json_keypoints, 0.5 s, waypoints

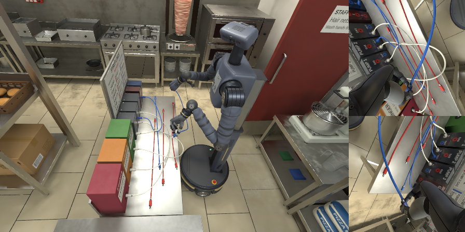R 415 -303 170, 35 -74 -57, 53 66 -53, 2, tips 19 36 124, 16 60 125, 6 45 63, -10 43 56, -22 42 51. L 354 239 170, 16 80 -58, -64 53 55, 4, tips 16 -33 124, 16 -59 125, 7 -45 62, -10 -43 55, -22 -42 51. Base. Camera 366 924 1002, 1 -72 -70, -100 -7 6
{"right": {"points": [372.2, -214.0, 238.0, 408.8, -310.4, 175.6, 420.5, -296.0, 164.0], "thumb": [18.9, 35.6, 123.9], "index": [15.6, 59.6, 125.1], "middle": [6.2, 45.3, 62.9], "ring": [-9.9, 43.0, 55.9], "little": [-21.8, 41.8, 50.9]}, "left": {"points": [335.1, 143.6, 239.5, 346.3, 245.7, 176.4, 361.5, 233.3, 163.3], "thumb": [15.9, -33.3, 123.6], "index": [15.9, -58.7, 125.1], "middle": [6.9, -45.1, 62.1], "ring": [-10.1, -43.0, 55.2], "little": [-22.0, -42.0, 50.6]}, "base": [0.0, 0.0, 0.000]}

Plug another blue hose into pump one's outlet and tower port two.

{"right": {"points": [400.1, -233.5, 240.7, 466.0, -314.2, 180.3, 471.0, -298.8, 168.5], "thumb": [19.4, 62.8, 111.7], "index": [21.8, 31.6, 112.1], "middle": [6.1, 45.4, 63.0], "ring": [-10.1, 43.2, 55.7], "little": [-21.2, 40.8, 51.6]}, "left": {"points": [358.5, 92.9, 246.6, 410.0, 175.4, 175.5, 419.1, 159.8, 166.8], "thumb": [19.6, -61.3, 111.3], "index": [21.6, -29.5, 110.5], "middle": [6.8, -45.2, 62.6], "ring": [-10.8, -43.6, 55.3], "little": [-21.2, -41.0, 51.5]}}
